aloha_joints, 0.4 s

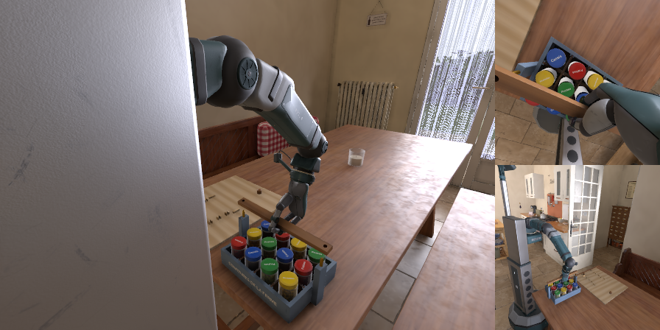R joints 98 82 46 79 22, 13 -515 900, 35 82 -46, -35 -34 -87, 0, tips 16 45 122, 23 52 124, 5 49 124. Torso joints 793. Base. Camera -227 -28 1303, 50 -77 -39, -84 -54 -2
[1.713, 1.432, 0.802, 1.375, 0.386, 0.00, 0.016, 0.045, 0.122, 0.023, 0.052, 0.124, 0.005, 0.049, 0.124, 0.793, 0.000, 0.000, 0.000]

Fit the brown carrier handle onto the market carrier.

[1.711, 1.473, 0.756, 1.417, 0.419, 0.00, 0.017, 0.057, 0.117, 0.021, 0.043, 0.121, 0.006, 0.044, 0.121, 0.793, 0.000, 0.000, 0.000]
